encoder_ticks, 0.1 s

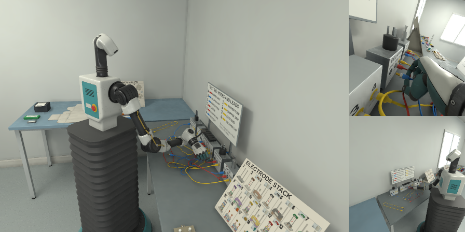R joints 10 18 71 -43 -97 130, 362 -540 44, 11 -52 -85, -61 -71 36, 1, tips 16 35 106, 18 57 108, 7 45 62, -10 43 56, -22 42 51. Torso joints 419. Base. Camera -778 -1104 846, 75 56 -37, 61 -79 4
2162,2255,2856,1560,945,3522,1,16,35,106,18,57,108,7,45,62,-10,43,56,-22,42,51,419,0,0,2048

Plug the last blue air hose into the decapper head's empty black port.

2189,2254,2824,1557,945,3530,0,19,45,101,21,45,101,7,45,62,-11,43,55,-21,42,51,419,0,0,2048
